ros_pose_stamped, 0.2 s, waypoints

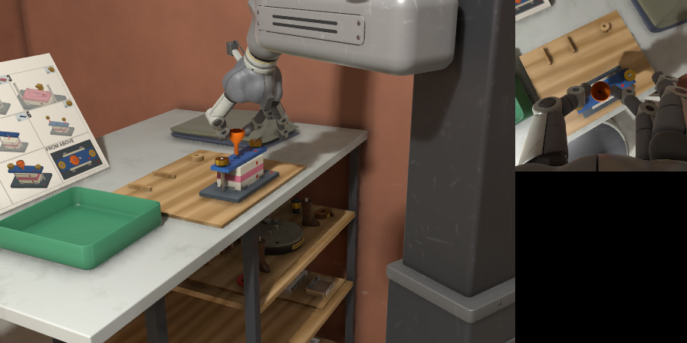R 531 -29 138, 56 -4 -83, -6 -100 0, 30, tips 0 -29 176, 30 95 176, 0 25 178, -30 97 176. Base. Camera -502 586 470, 79 -51 -33, -55 -84 -3
pose: {position: {x: 0.5311, y: -0.0293, z: 0.1375}, orientation: {x: 0.956, y: -0.030, z: 0.291, w: 0.010}}
gripper: {position: 0.0302}
thumb: {thumb_x: 0.0000, thumb_y: -0.0287, thumb_z: 0.1758}
index: {index_x: 0.0303, index_y: 0.0950, index_z: 0.1760}
middle: {middle_x: 0.0000, middle_y: 0.0248, middle_z: 0.1778}
ring: {ring_x: -0.0303, ring_y: 0.0969, ring_z: 0.1760}
base: {forward: 0.0000, left: 0.0000, turn_left: 0.000}

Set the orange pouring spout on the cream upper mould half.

pose: {position: {x: 0.5303, y: -0.0282, z: 0.1281}, orientation: {x: 0.956, y: -0.030, z: 0.290, w: 0.009}}
gripper: {position: 0.0152}
thumb: {thumb_x: 0.0000, thumb_y: -0.0182, thumb_z: 0.1729}
index: {index_x: 0.0303, index_y: 0.0948, index_z: 0.1761}
middle: {middle_x: 0.0000, middle_y: 0.0099, middle_z: 0.1729}
ring: {ring_x: -0.0303, ring_y: 0.0968, ring_z: 0.1761}
base: {forward: 0.0008, left: 0.0000, turn_left: 0.000}
